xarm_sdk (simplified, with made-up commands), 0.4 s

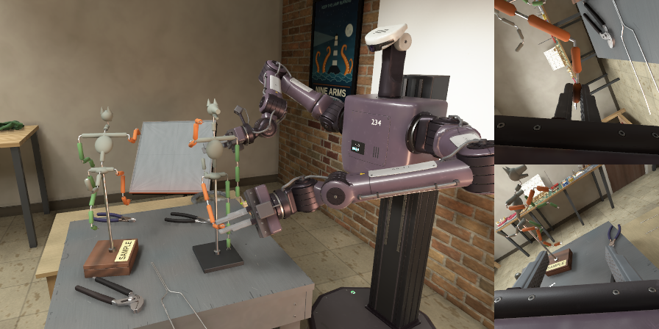R 604 -230 1019, 95 -19 -26, -28 -88 -39, 80. L 720 147 933, 95 -19 -25, -12 51 -85, 10. Base. Camera 1003 791 1281, -45 -85 -28, -88 47 0
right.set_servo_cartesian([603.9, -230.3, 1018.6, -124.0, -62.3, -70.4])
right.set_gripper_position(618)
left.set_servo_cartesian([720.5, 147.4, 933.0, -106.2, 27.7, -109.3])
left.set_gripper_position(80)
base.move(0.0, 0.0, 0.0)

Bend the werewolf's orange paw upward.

right.set_servo_cartesian([604.0, -230.5, 1018.4, -124.0, -62.3, -70.3])
left.set_servo_cartesian([719.8, 140.5, 938.6, -115.5, 52.5, -115.5])
left.set_gripper_position(3)
